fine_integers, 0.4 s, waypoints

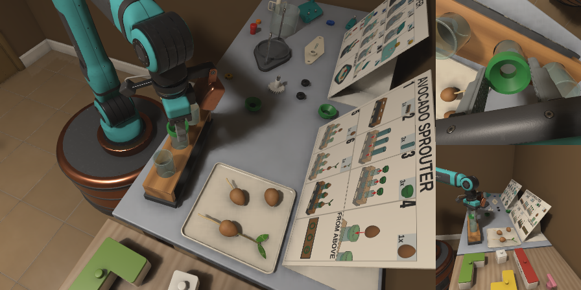R 532 -262 987, 0 0 -100, -66 75 0, 50. Camera 762 -615 1474, -20 56 -80, 94 35 1
53164,-26154,98745,-11164,29357,14,5002

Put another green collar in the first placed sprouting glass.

53179,-26103,99225,-11167,29358,41,6602
